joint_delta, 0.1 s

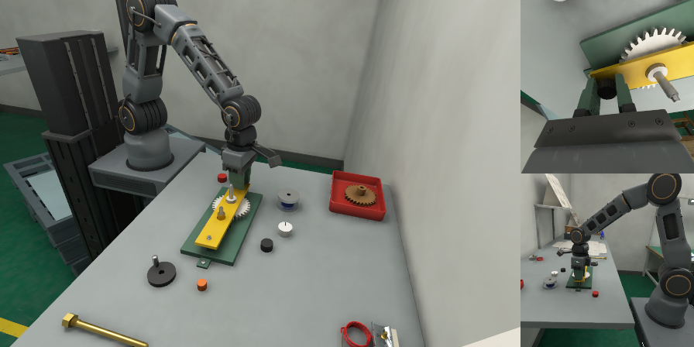R joints 21 15 115 0 51 167, 430 -142 61, 0 0 -100, -14 -99 0, 27. Torso joints 479. Base. Camera 621 -750 482, -19 83 -53, 97 25 5

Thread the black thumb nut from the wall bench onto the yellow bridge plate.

R499501500498499499515 B500500500
